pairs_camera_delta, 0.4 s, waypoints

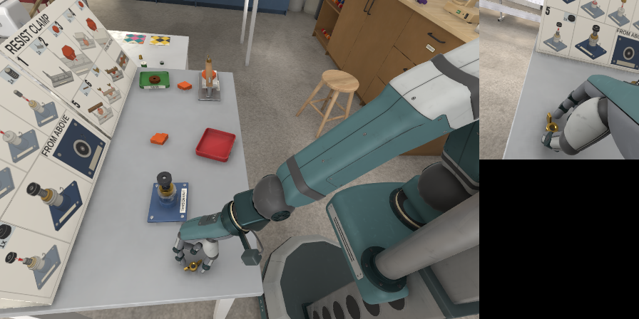R -98 217 489, -23 88 42, -94 -31 12, 14, tips 16 26 124, 15 68 125, 6 44 75. Base. Camera 539, 11 -65 -75

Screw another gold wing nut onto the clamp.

position x=+0 y=+1 z=+2 rotation rx=+0.1 ry=+0.1 rz=+0.1 grip=-9 thumb thumb_x=-1 thumb_y=+6 thumb_z=+0 index index_x=+0 index_y=-8 index_z=+0 middle middle_x=+0 middle_y=+0 middle_z=+0 | base forward=+0 left=+0 turn_left=+0.0
